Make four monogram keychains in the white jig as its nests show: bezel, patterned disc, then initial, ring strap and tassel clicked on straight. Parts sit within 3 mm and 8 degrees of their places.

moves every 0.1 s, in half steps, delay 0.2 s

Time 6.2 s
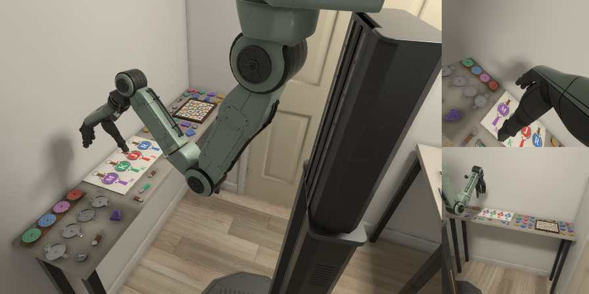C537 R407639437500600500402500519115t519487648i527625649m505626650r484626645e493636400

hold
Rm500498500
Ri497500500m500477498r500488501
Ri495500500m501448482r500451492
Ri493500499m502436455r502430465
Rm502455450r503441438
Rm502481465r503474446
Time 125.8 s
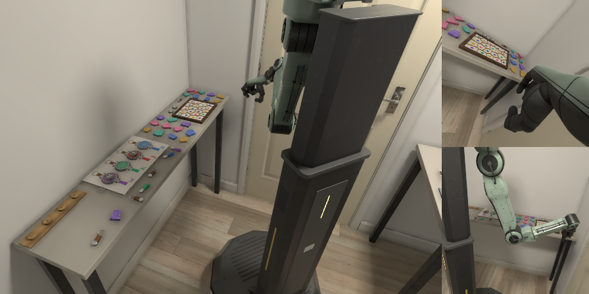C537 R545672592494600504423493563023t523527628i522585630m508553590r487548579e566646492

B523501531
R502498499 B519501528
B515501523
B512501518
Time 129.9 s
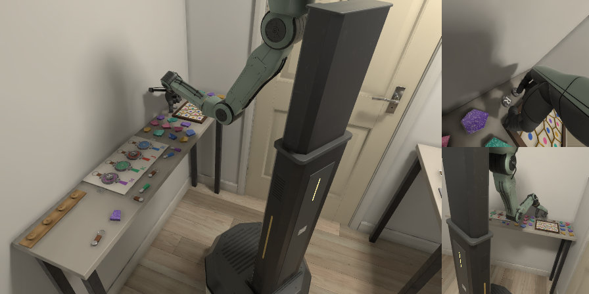C537 R439687589500600507496493600023t523527628i522585630m508553590r487548579e512640502

R489528509
R493528505
R496520502
hold
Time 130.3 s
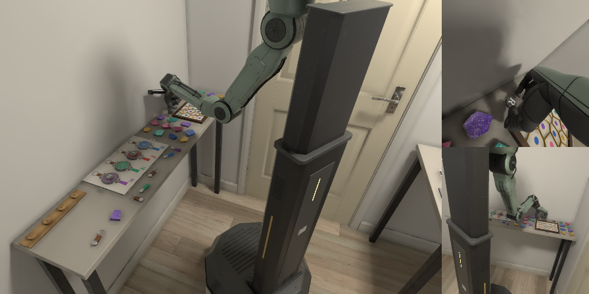C537 R437691590500600507495493600023t523527628i522585630m508553590r487548579e510638503

R500502500
Rt499501500i500499500
Rt499504500i500495500
hold
Rt499504500i500495500
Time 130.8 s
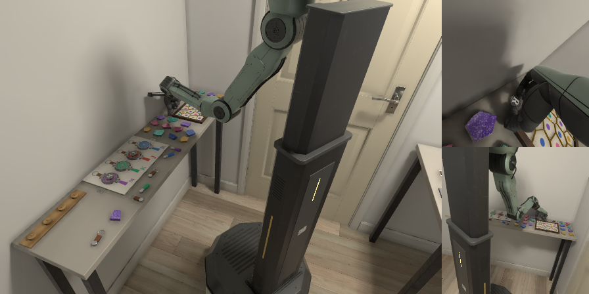C537 R436694591500600507495493600022t523527628i522585630m508553590r487548579e510638504

Ri500495500
Ri501495500
Rt500502500i501495500
Rt500499500i500499500
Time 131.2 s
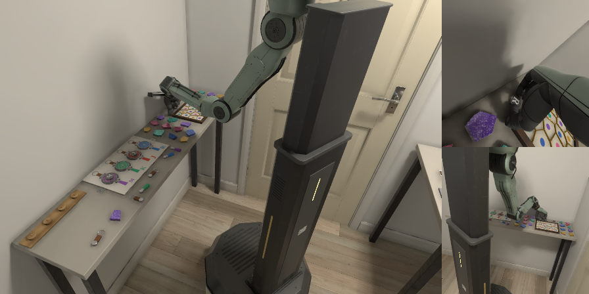C537 R436694591500600507495493600015t523532628i523579630m508553590r487548579e510638504

Rt500504499i500496498m500500498r500500498
Rt501507497i501493496m500499496r500500496
Rt500506498i501494497
Rt500502499i501496498m500500496r500500496
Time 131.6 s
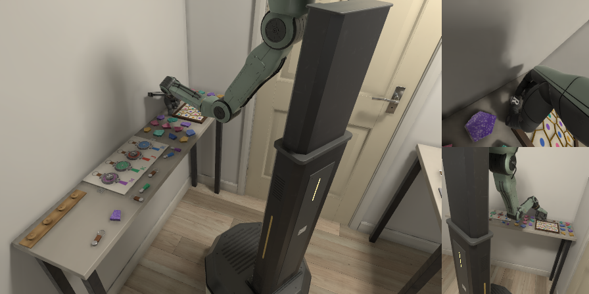C537 R436694591500600507495493600014t522532629i523577631m508553589r487548579e510638504

Rm500500496r500500497
Rm500500496r500500497
Rm500500496r500501497
hold
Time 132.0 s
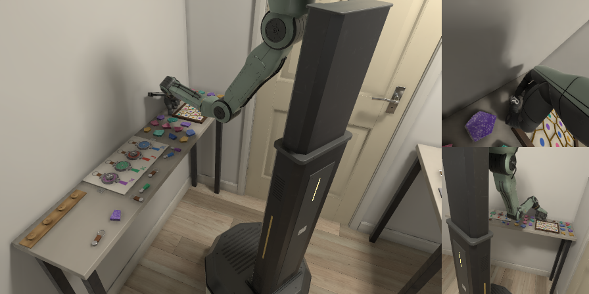C537 R436694591500600507495493600013t523533629i523578631m508552584r487549574e510638504

Rm500500496r500501497
R500500500
R500490500m500501497r500501498
R499474498500498500500
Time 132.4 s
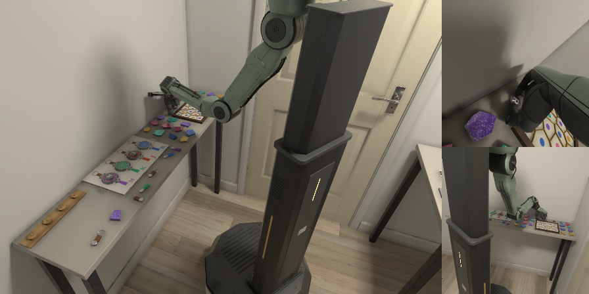C537 R436694591500600507495493600013t523533629i524578631m508552579r487550571e510638504

R498456490500488500500m500502499r500502498
R497448477500478500500
R492462462500464500500t499502498
R488482453500454500500t499503498i501494498
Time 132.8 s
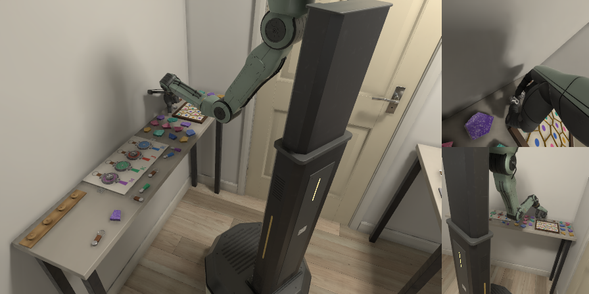C537 R436688590499600507491493599013t523533629i524578631m508553576r487551568e511639503

R488496448500448500500t499504498i501493497
R488498448500446500500t499505497
R486500449498448501500t499506497i501491496
R486502447498448501500t500507497
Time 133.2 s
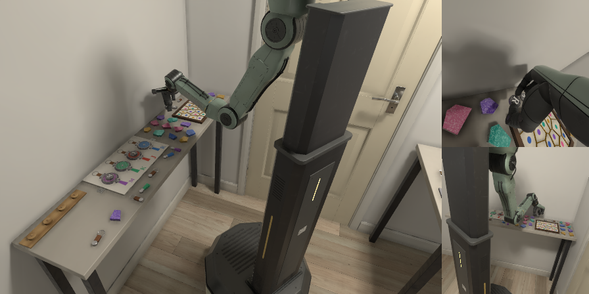C537 R434683580497600507460493591014t523533629i524578631m508554576r487552567e518643498

R487502447498448501500
R488502448498448501500
R486502449498448501500t500507496
R486502449498446501500
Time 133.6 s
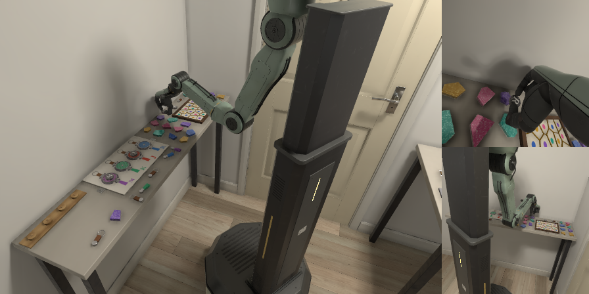C537 R431683569495600506428493569014t523533629i523578631m508554576r487552567e523645494

R486500449498446501500
R486500449498448501500
R486502449497448499500
R486502449497446499500
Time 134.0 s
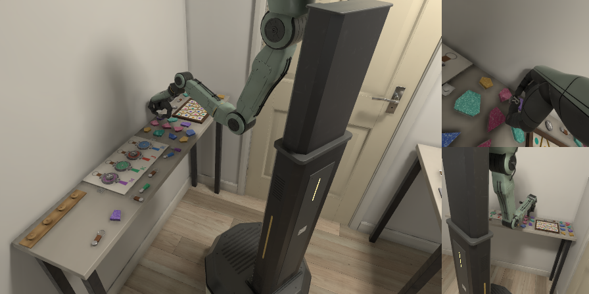C537 R428683557493600503407493535014t523533629i523578631m508554576r487552567e525646494

R486502449498446501500
R487502447498448501500
R486500447497448499500
R486500449497448499500
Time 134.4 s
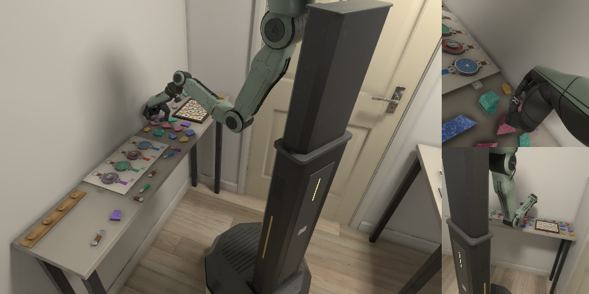C537 R425683546493600501400493496014t523533629i523578631m508554576r487552567e523645496

R486502449497448499500
R486502447497448499500
R486500447497448499500
R486500447499446498500
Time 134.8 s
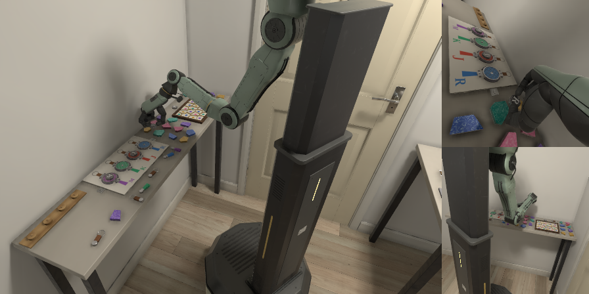C537 R422683534493600498409493458014t523533629i523578631m508554576r487552567e517642499

R486500449500448500500
R486500449498448501500
R486500449497448499500
R486500449499450498500
